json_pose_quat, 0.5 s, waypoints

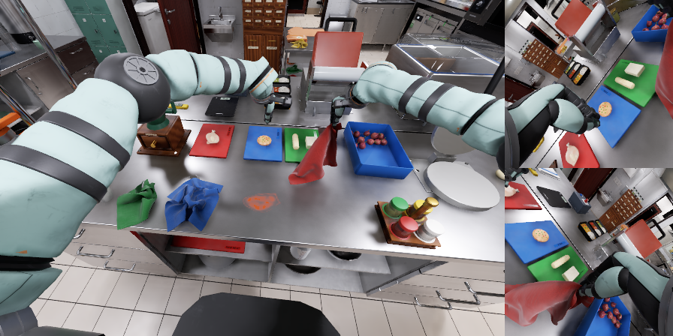R 661 -206 1114, 0 0 -100, 98 18 0, 0, tips 11 33 105, 15 43 105, 3 42 105. L 660 10 1114, 0 0 -100, -99 17 0, 0, tips 12 -33 105, 18 -40 105, 4 -41 104. Base. Head 6 46. Camera 90 6 1489, 67 7 -74, 10 -100 0
{"right": {"position": [0.661, -0.206, 1.114], "rotation": [0.000, -0.642, -0.767, -0.002], "gripper": 0.000, "thumb": [0.011, 0.033, 0.105], "index": [0.015, 0.043, 0.105], "middle": [0.003, 0.042, 0.105]}, "left": {"position": [0.660, 0.010, 1.114], "rotation": [0.001, -0.644, 0.765, 0.002], "gripper": 0.000, "thumb": [0.012, -0.033, 0.105], "index": [0.018, -0.040, 0.105], "middle": [0.004, -0.041, 0.104]}, "base": [0.000, 0.000, 0.000], "head": [0.098, 0.799]}

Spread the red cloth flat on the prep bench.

{"right": {"position": [0.661, -0.206, 1.113], "rotation": [0.000, -0.642, -0.766, -0.001], "thumb": [0.014, 0.054, 0.097], "index": [0.016, 0.031, 0.101], "middle": [0.004, 0.039, 0.103]}, "left": {"position": [0.659, 0.010, 1.114], "rotation": [0.001, -0.644, 0.765, 0.000], "thumb": [0.012, -0.038, 0.103], "index": [0.018, -0.040, 0.104]}, "head": [0.100, 0.799]}
